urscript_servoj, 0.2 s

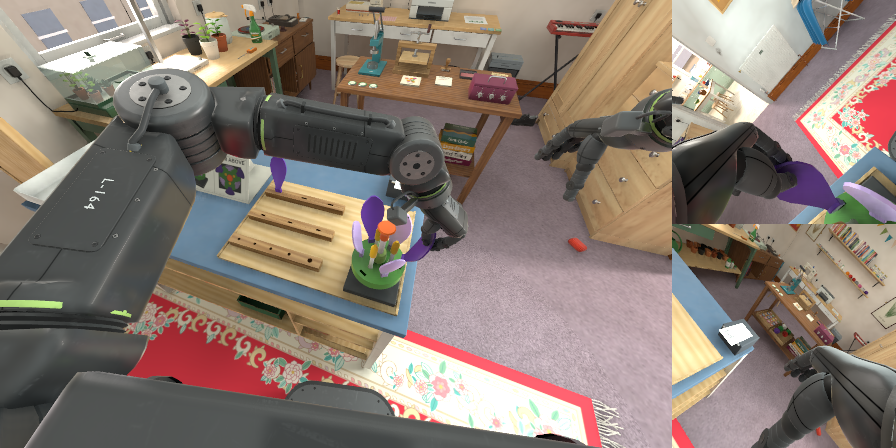R joints -9 122 17 120 -86 50 -134, 476 -310 331, 0 0 -100, 100 0 0, 81, tips 13 -10 103, 18 89 104, 3 90 105, -11 90 102, -24 88 86. L joints 100 9 -98 99 103 -51 -17, 399 -138 212, 11 8 -99, 21 97 10, 0, tips 12 -34 104, 19 -44 106, 5 -44 105, -9 -35 47, -18 -35 43. Torso joints 736. Base. Head 7 52. Camera 128 7 589, 61 8 -79, 12 -99 0
servoj([-0.1591, 2.1367, 0.2911, 2.0998, -1.4966, 0.8767, -2.3303]) # right
rq_move(0) # right
set_thumb([0.013, -0.010, 0.103]) # right
set_index([0.018, 0.089, 0.104]) # right
set_middle([0.003, 0.090, 0.105]) # right
set_ring([-0.011, 0.090, 0.102]) # right
set_little([-0.024, 0.088, 0.086]) # right
servoj([1.7481, 0.1530, -1.7172, 1.7218, 1.7965, -0.8816, -0.3025]) # left
rq_move(255) # left
set_thumb([0.012, -0.034, 0.104]) # left
set_index([0.019, -0.044, 0.106]) # left
set_middle([0.005, -0.044, 0.105]) # left
set_ring([-0.009, -0.035, 0.047]) # left
set_little([-0.018, -0.035, 0.043]) # left
set_torso([0.736])
set_base([0.000, 0.000, 0.0000])
set_head([0.1203, 0.9022])

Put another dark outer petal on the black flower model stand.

servoj([1.7425, 0.1512, -1.7204, 1.7193, 1.7934, -0.8790, -0.3049]) # left
set_thumb([0.015, -0.051, 0.097]) # left
set_index([0.017, -0.034, 0.101]) # left
set_middle([0.004, -0.036, 0.100]) # left
set_ring([-0.009, -0.036, 0.047]) # left
set_base([0.000, 0.000, 0.0002])
